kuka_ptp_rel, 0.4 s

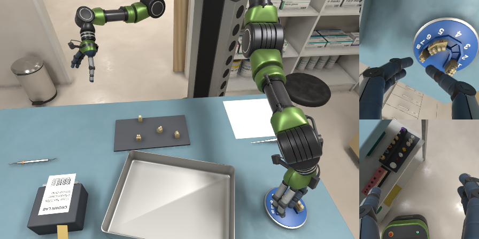R joints 12 2 97 46 -82 69, 582 -230 41, 49 0 -87, -2 -100 -1, 126, tips 0 -75 146, 12 74 147, -12 74 147. L joints 46 45 42 -31 -86 -57, 526 745 75, 31 19 -93, -91 34 -23, 26, tips 0 19 145, 12 -18 146, -12 -29 147. Torso joints 711. Base. Camera 923 680 703, -50 -44 -75, -69 73 3

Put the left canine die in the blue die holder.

L: PTP_REL {A1 -4.78, A2 -4.53, A3 13.77, A4 6.36, A5 -14.33, A6 13.88}
